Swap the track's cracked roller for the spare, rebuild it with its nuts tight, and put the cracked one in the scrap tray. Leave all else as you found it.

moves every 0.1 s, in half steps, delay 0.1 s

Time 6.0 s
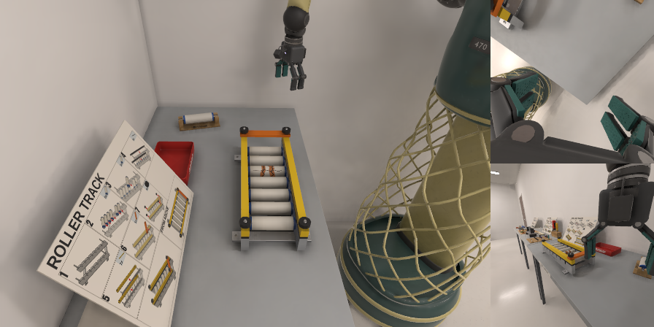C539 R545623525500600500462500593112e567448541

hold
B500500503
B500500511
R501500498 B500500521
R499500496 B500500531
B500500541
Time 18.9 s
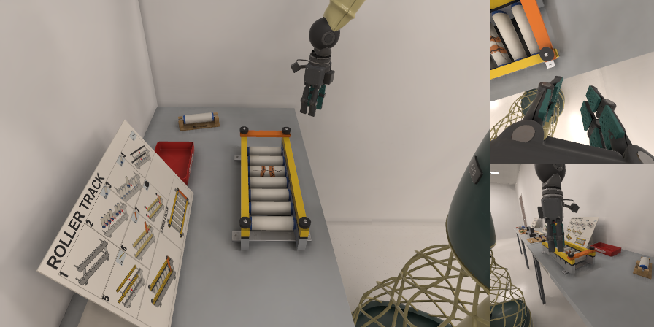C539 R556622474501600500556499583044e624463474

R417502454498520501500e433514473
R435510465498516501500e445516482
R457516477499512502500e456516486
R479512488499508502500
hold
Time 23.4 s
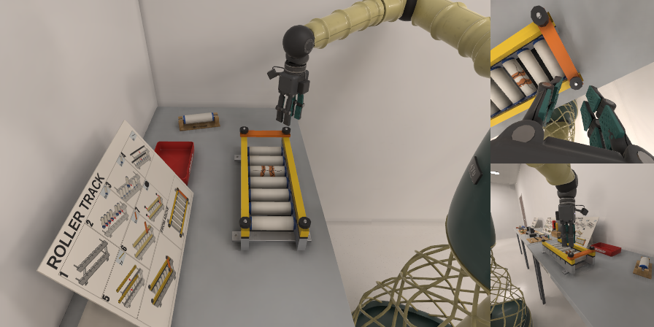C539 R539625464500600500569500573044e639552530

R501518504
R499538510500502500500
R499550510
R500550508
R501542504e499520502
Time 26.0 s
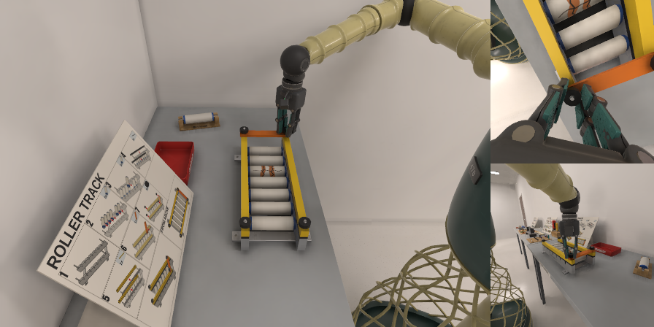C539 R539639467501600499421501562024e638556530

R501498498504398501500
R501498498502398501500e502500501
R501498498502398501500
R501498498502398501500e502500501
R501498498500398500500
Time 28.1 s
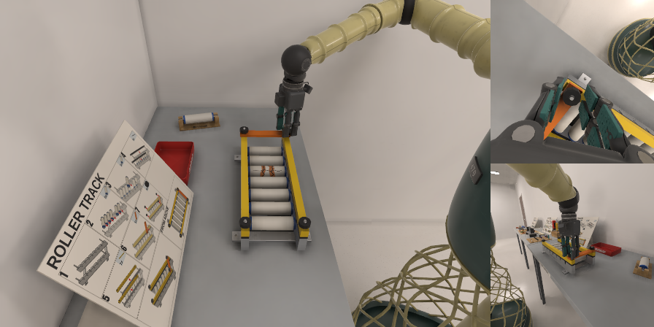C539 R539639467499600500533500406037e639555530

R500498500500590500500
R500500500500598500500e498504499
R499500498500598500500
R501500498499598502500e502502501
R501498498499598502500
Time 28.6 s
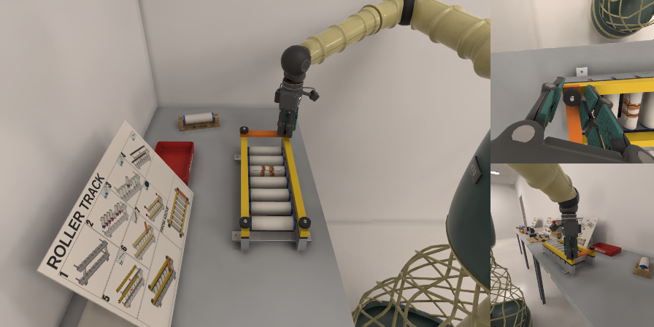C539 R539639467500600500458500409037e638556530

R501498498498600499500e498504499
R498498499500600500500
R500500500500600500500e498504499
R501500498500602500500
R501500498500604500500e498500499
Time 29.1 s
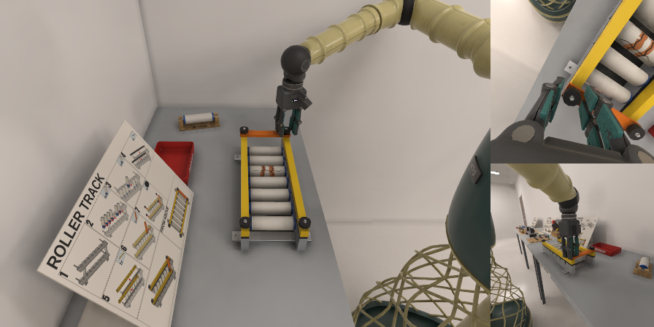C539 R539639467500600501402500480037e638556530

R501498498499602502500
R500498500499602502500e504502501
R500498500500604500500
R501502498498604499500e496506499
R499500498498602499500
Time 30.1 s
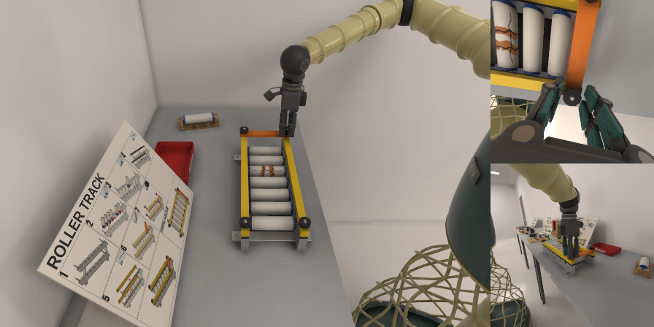C539 R539639467501600500519500598037e638557530

R498498499499604502500
R501500498498604499500e500504500
R501500498498602499500
R500500500500602500500e502502501
R500500500500604500500
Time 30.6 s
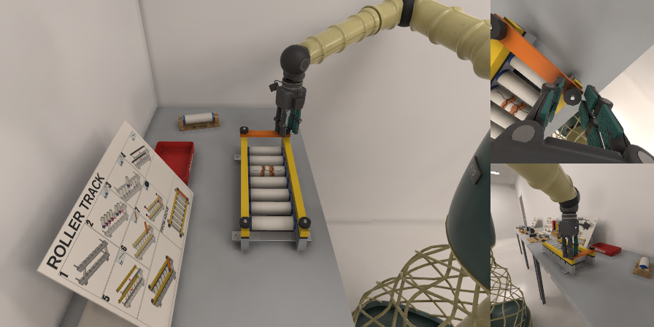C539 R539639467501600499592500538037e638557531

R501500498500604500500e500504500
R501500498500592500500
R501500498500556500500
hold
R501498498500502500500
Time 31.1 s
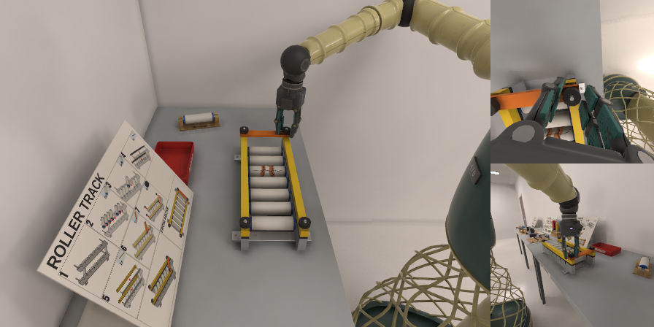C539 R539639467500600499591499458037e638557531

R500500500500500500463
hold
hold
hold
hold
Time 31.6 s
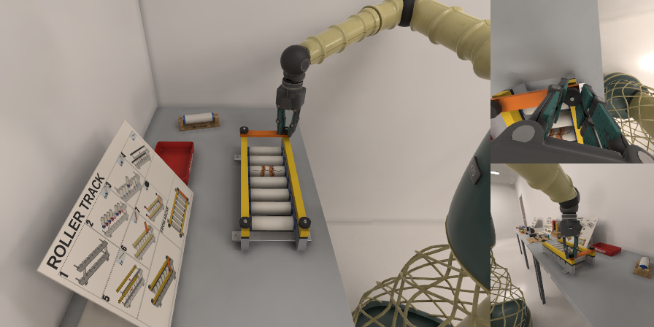C539 R539639467500600499590500457025e638557531

hold
R501498498500456500500e500504500
R501498498500412500500
R501498498500398500500e500498500
R501498498500398500500
R501498498502396501500e500504500
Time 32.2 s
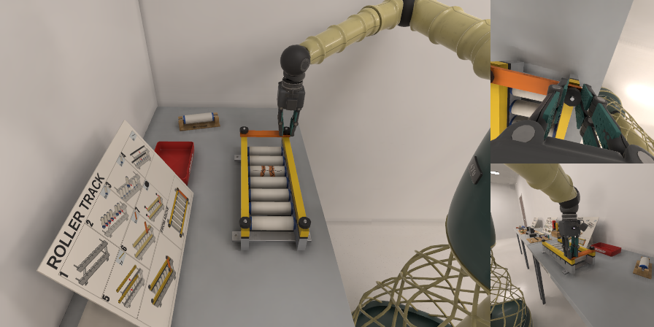C539 R539639467500600499600500507024e639557531

R501498498502396501500
R501498498502396501500
R501498498502396501500e500498500
R501498498502396499500
R501498498502396499500e499502502
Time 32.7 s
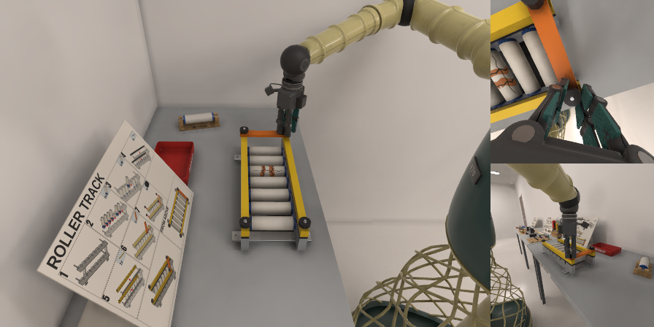C539 R539639467500600499549500587024e638557530

R501498498502396501500
R501498498502398501500e500498500
R501498498502398501500
R501498498502396501500e500500500
R501498498502396501500
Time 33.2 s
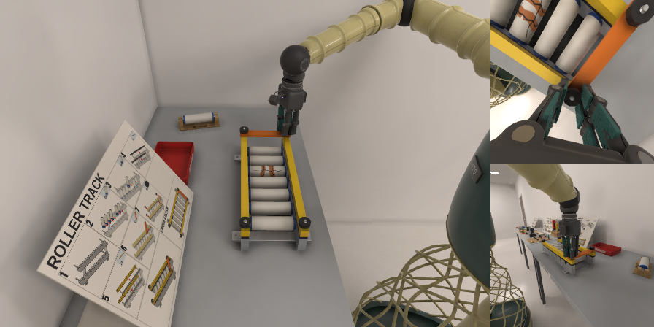C539 R539639467501600499456501590024e638556530

R501498498504396501500e500500500
R501498498504396501500
R501498498502396501500e502500501
R501498498502396501500
R501498498502396501500e502498501
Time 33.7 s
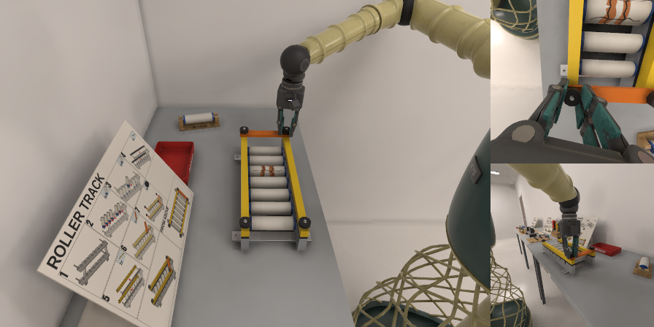C539 R539639467501600500402501522024e638556530

R501498498502398501500
R501498498501402502500e506504502
R501498498501402502500
R501498498502400501500e500500500
R501498498502402501500
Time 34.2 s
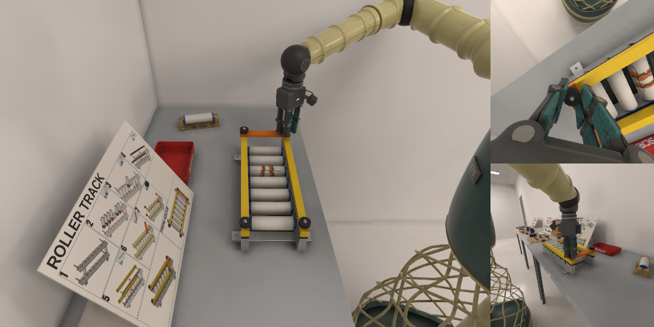C539 R539639467500600500433500426024e638556530

R501498498502402501500e502500501
R501498498502402501500
R501498498502402501500e502498501
R501498498502428501500
R501498498502466501500
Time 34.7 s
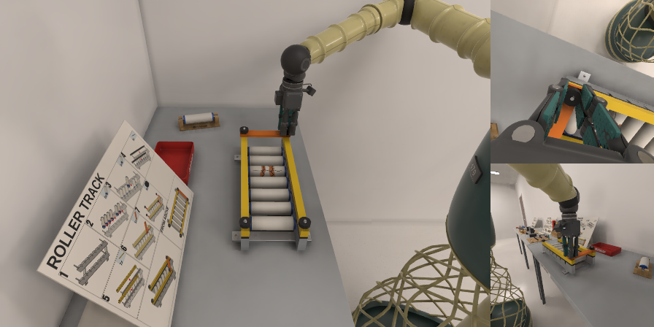C539 R539638467500600499519499402024e639556530

hold
hold
R501498498502500501513
hold
hold
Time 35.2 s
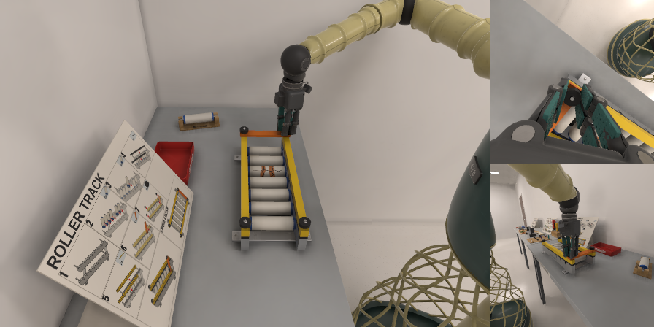C539 R539638467500600499534499406024e638555530

hold
R501500498500510500500
R501500498500546500500e500506500
R498500499499582502500
R500500500499596502500
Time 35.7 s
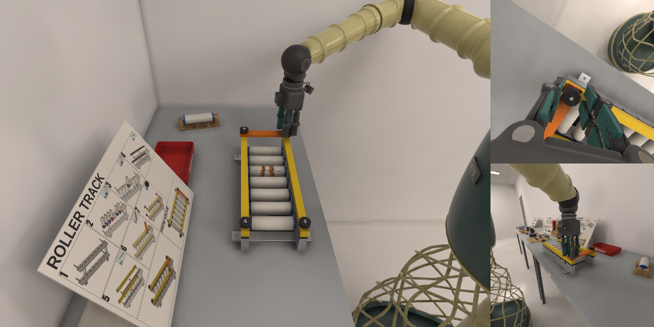C539 R539638467500600500519500402037e638556530

R500498500498598499500e498502499
R501500498498598499500
R501500498500598500500e498502499
R501498498500598500500
R499498498500600500500e501504502
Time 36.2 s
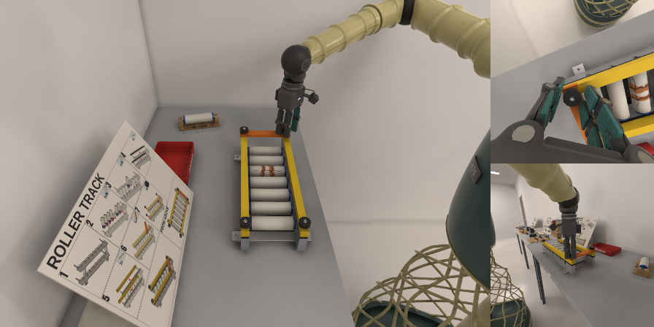C539 R539639467500600500433500425037e638556530

R498498499500600500500
R500502500500602500500
R501502498500604500500e500504500
R501498498499604502500
R501498498500602500500e500502500
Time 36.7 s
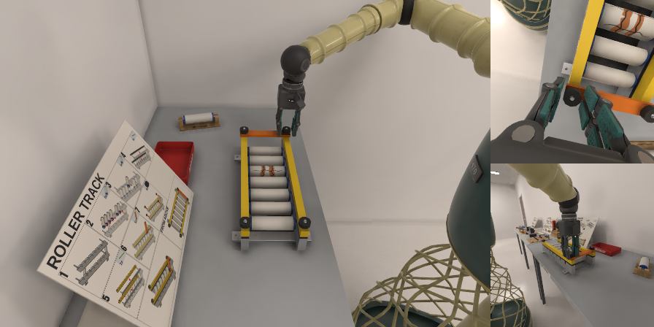C539 R539639467500600500400500502037e638556530

R500496500500604500500
R501500498500604500500e498502499
R501498498500604500500
R500500500500604500500e498502499
R498498499499604502500
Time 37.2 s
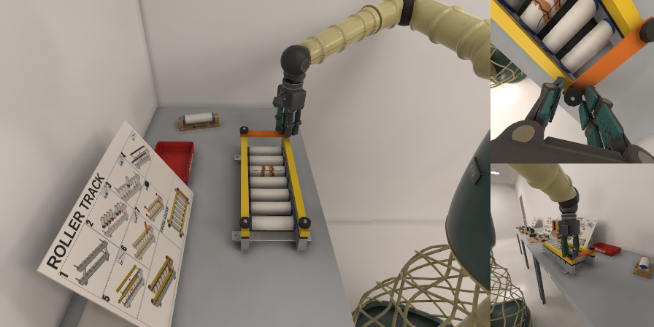C539 R539638467501600501446500584037e638556530

R501500498499602502500e502506501
R501498498498602499500
R501500498498604499500e498504499
R498500499500604500500
R500500500500604500500e500504500
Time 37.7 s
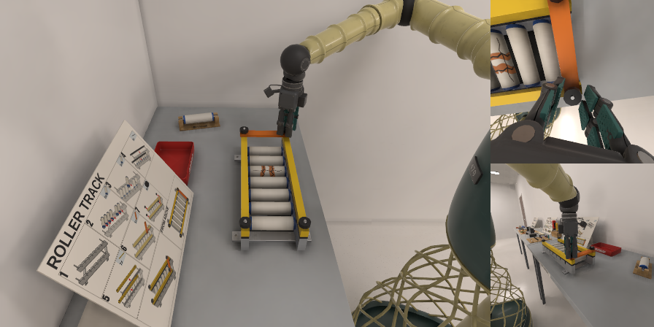C539 R539638467501600500549500587037e638557530

R501500498500602500500
R501500498499602502500e504504501
R501500498499604502500
R500500500498604499500e502502501
R500498500500602500500
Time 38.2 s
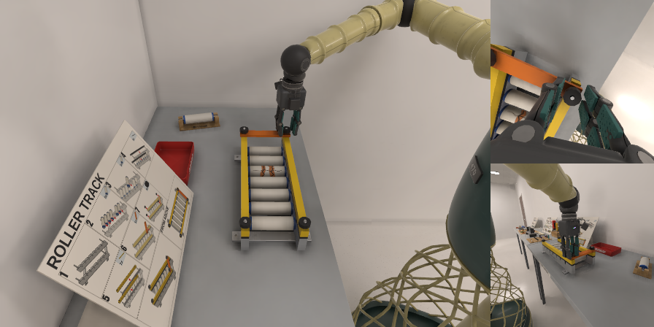C539 R539638467500600500598500517037e639557531

R501500498500572500500
R501498498500530500500
hold
R500500500500500500463
hold
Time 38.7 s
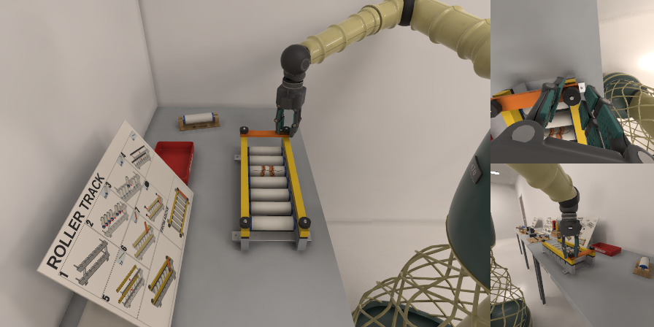C539 R539638467500600500590500457037e638556531

hold
hold
hold
hold
R501498498500456500500e500508500
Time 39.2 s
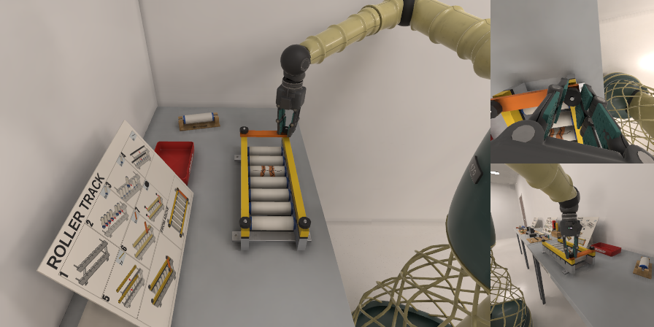C539 R539638467500600499590500457024e639556531

R501498498500412500500
R501498498500396500500e500500500
R501498498500396500500
R501498498502398501500e500500500
R501498498502398501500
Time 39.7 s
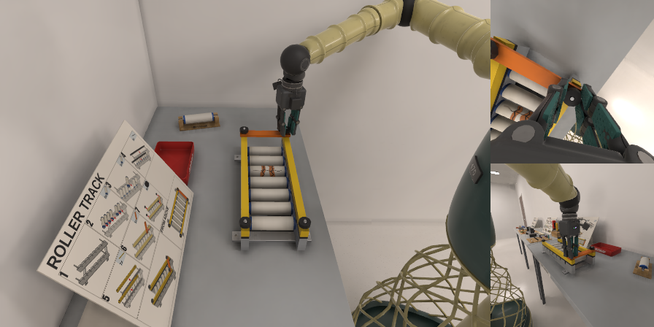C539 R539638467500600499596500527024e639557531

R501498498502396501500e500498500
R501498498502396499500
R501498498502396499500e496500499
R501498498502396499500
R501498498502396499500e496500499
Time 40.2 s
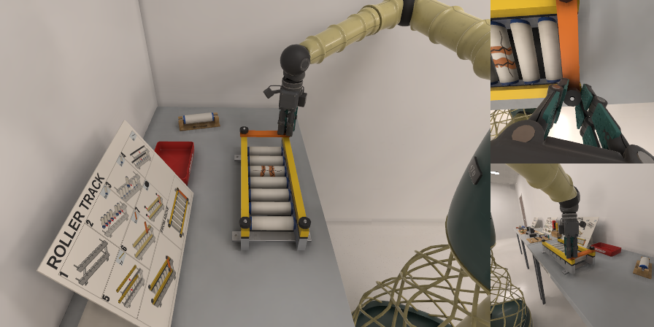C539 R539638467500600499532500595024e638556530

R501498498502396501500
R501498498502396501500e498498499
R501498498502396501500
R501498498502396501500e498500499
R501498498504396501500
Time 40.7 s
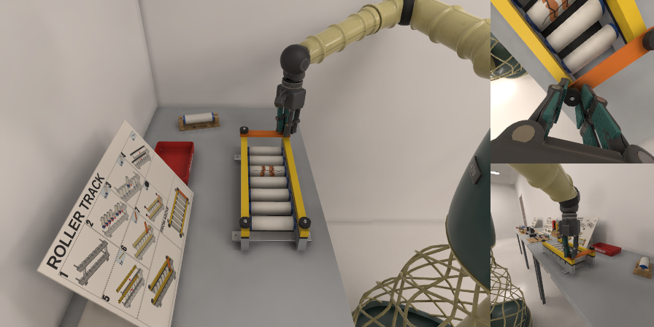C539 R539638467501600499431501572024e638556530

R501498498504396501500e498502499
R501498498502396501500
R501498498502398501500e502500501
R501498498502398501500
R501498498502398501500e502502501
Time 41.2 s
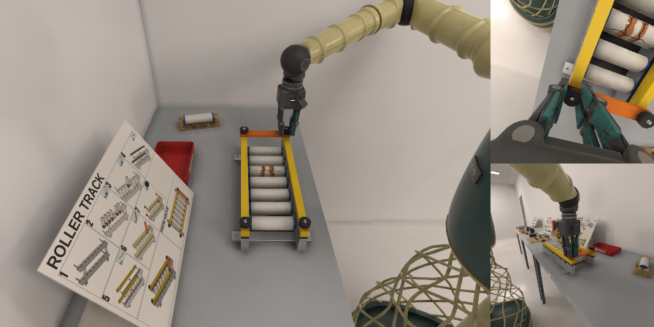C539 R539638467500600500401500483024e638556530

R501498498502400501500
R501498498502402501500
R501498498502402501500e502500501
R501498498502402501500
R501498498500400500500e502502501
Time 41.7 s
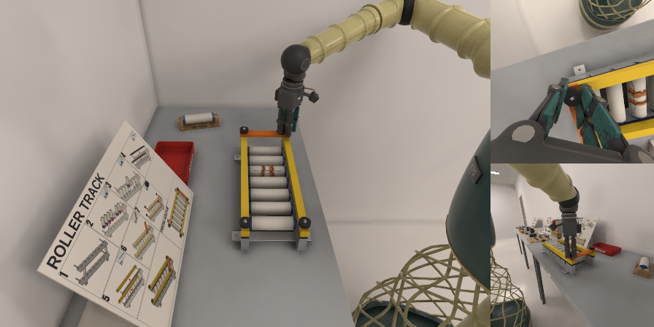C539 R539638467500600500455500410024e638556530

R501498498502400501500
R501498498502402501500e502498501
R501498498500428500500
R501498498500468500500
hold
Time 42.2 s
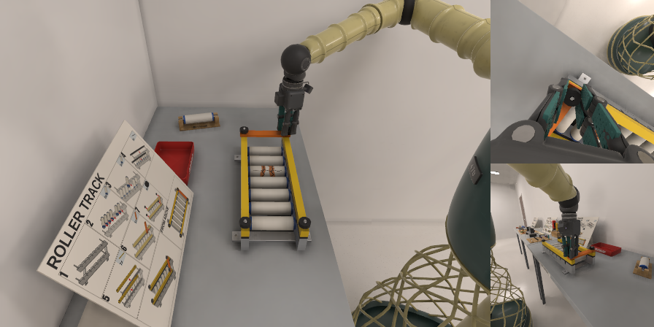C539 R539638467500600499532499405024e639555530

hold
R501498498500500500513
hold
hold
hold
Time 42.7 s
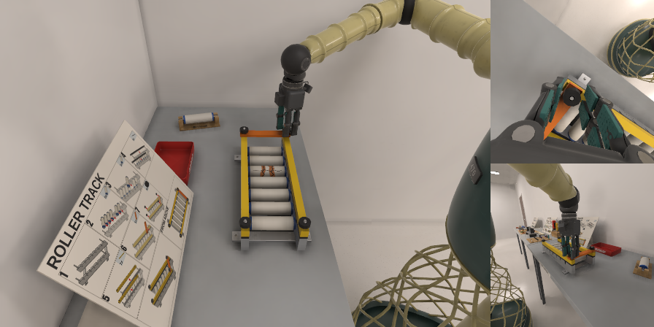C539 R539638467500600499533499406037e639555530

R499500498500510500500
R499500498500546500500e498502499
R500500500500580500500
R500500500500596500500e500504500
R501498498500598500500
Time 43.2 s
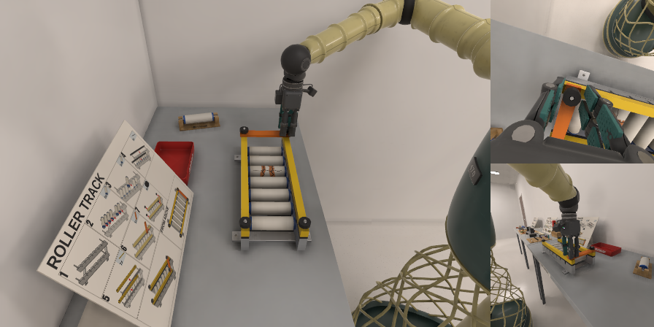C539 R539638467500600500492499400037e638555530

R501500498500598500500e498502499
R500498500500600500500
R500500500500600500500e500502500
R501500498499598502500
R501500498500600500500e498504499
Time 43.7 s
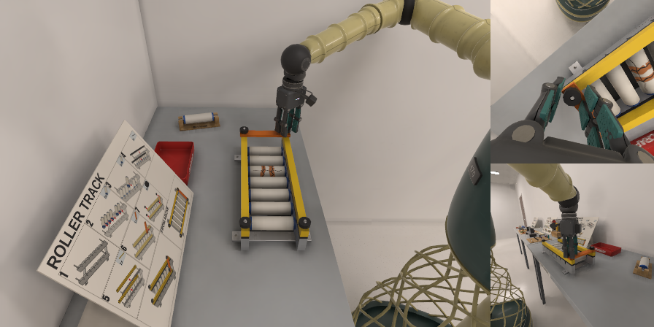C539 R539638467500600500420500440037e638555530

R500498500500602500500
R499500498500602500500e499504502
R501498498500604500500
R500500500500604500500e498500499
R501500498500604500500
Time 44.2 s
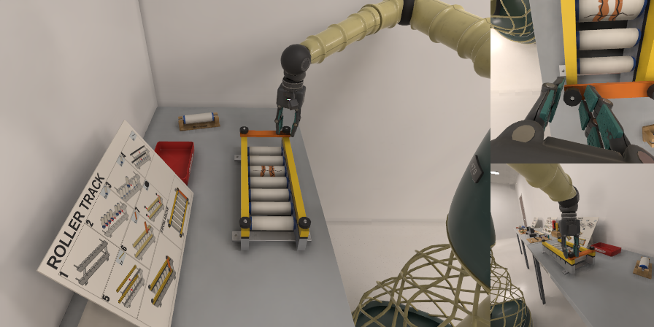C539 R539638467500600501409500540037e638556530

R501498498500602500500e498504499
R499498498499602502500
R500500500499604502500e502504501
R500498500500604500500
R501500498498604499500e500504500
